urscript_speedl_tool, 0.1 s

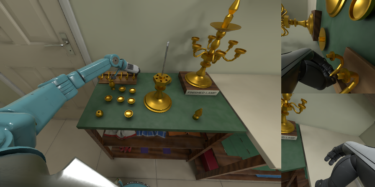R 452 194 100, -9 99 10, 76 0 65, 52, tips 15 13 124, 24 80 125, 6 80 125. L -47 442 628, 3 77 64, -100 0 4, 2, tips 15 -38 124, 24 -54 125, 6 -55 125. Base. Camera 488, 0 72 69, 100 0 0

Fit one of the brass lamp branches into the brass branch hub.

speedl(in_tool([0.000, 0.000, 0.000, 0.00, 0.00, 0.00]), a=5) # right
rq_move(116) # right
set_thumb([0.000, 0.000, 0.000]) # right
set_index([0.000, 0.000, 0.000]) # right
set_middle([0.000, 0.000, 0.000]) # right
speedl(in_tool([-0.063, 0.002, -0.070, 0.00, 0.00, 0.00]), a=5) # left
rq_move(255) # left
set_thumb([0.000, 0.000, 0.000]) # left
set_index([0.000, 0.000, 0.000]) # left
set_middle([0.000, 0.000, 0.000]) # left
set_base([0.000, 0.000, 0.00])
